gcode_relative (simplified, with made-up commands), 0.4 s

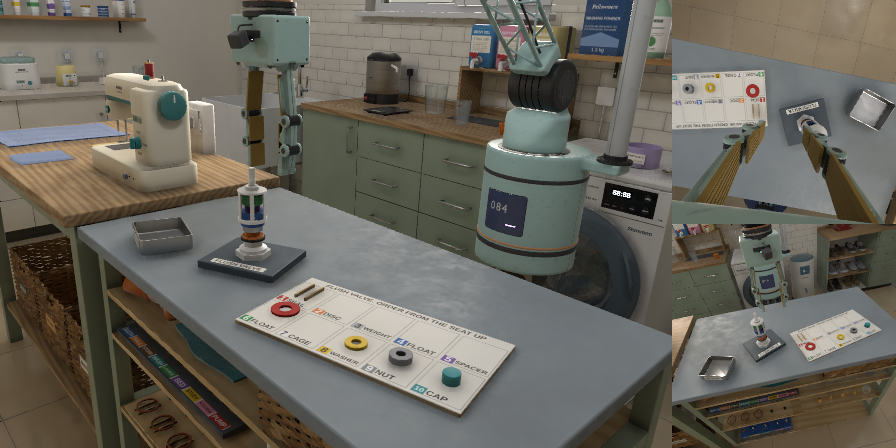R 939 2 241, 1 1 -100, 6 -100 -1, 74. Camera 1529 843 477, -63 -70 -33, -75 66 3

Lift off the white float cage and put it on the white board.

G91 G1 X-11.6 Y-68.8 Z-3.3
